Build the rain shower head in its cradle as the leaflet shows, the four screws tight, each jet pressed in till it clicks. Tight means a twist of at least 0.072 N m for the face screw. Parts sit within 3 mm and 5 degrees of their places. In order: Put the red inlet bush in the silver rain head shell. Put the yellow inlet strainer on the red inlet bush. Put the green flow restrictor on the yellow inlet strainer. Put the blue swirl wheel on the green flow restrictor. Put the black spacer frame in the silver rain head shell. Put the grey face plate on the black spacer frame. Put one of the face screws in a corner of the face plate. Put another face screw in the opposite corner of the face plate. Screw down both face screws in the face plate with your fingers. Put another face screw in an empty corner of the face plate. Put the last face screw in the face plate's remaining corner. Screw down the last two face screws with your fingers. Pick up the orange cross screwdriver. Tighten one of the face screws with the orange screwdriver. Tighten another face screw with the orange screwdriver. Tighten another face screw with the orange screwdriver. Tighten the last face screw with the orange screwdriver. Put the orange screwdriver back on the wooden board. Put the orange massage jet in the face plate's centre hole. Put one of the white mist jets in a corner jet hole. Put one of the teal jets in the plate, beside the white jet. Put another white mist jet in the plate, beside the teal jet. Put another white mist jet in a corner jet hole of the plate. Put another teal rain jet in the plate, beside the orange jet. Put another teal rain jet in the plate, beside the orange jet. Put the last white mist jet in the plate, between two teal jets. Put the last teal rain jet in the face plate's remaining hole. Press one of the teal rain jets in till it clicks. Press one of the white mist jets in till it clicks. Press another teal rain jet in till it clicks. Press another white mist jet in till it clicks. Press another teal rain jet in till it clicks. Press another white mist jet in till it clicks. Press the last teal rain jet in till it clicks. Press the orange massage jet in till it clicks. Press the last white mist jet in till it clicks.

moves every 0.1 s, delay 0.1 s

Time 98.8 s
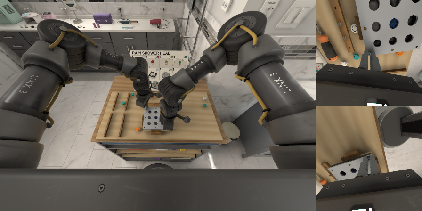C554 R509643313501600500479500402008e554535330 L477643346501600499453500412008e428538331 E500554

R500500500500558500500 L500500500500559500500
R499500500500559500500 L500500500500560500500e504495499
R499500500500559500500 L500500500500560500500e498501500
R500500500500558500500 L500501500500559500500
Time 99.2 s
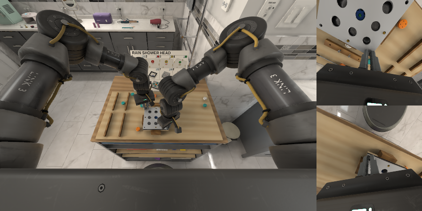C554 R509643313500600499414500450008e556537330 L477643346500600500403500477008e431534330 E500554

R500500500500558500500e504506501 L500501500500559500500e500503501
R500501500500559500500 L500501500500560500500
R500501500499558500500 L500501500500559499500e499500500
R500501500499558500500 L500501500500559500500e499500500
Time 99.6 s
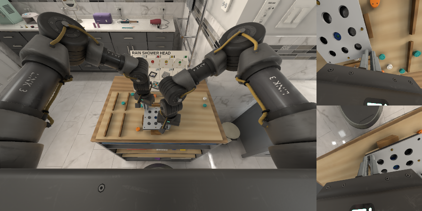C554 R509643313500600500404500529008e558541331 L477643346500600499418500557008e431535330 E500554

R500501500500558500500 L500501500500559500500e498502500
R500501500500559500500 L500501500500560500500e500500500
R500501500500558500500 L500501500500559500500e501500500
R500501500499558500500 L500501500500559500500e498503501
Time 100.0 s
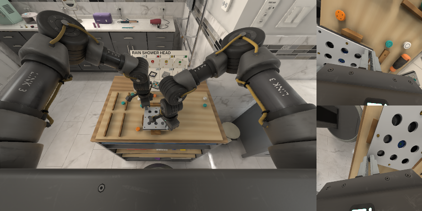C554 R509643313499600500457500590008e559543331 L477643346500600500488500599008e431534330 E500554

R500501500499559500500 L500501500500560500500
R500501500500558500500 L500501500500559500500
R500501500500558500500e501505500 L500501500500559500500
R500501500500554500500 L500501500500555500500
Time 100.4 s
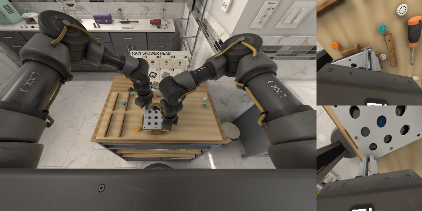C554 R509643313500600500537500593008e561547331 L477643346500600500566500575008e432534330 E500554

R500501500500536500500 L500501500500537500500
R500501500500514500500
hold
hold
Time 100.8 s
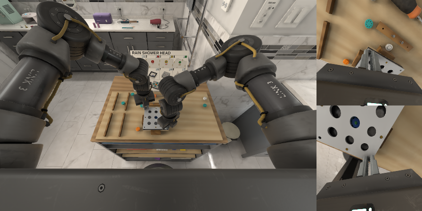C554 R509643313500600500578500562008e560548331 L477643346500600501595500532008e434530329 E500554

R500501500500499500514 L500501500500500500514
hold
hold
hold
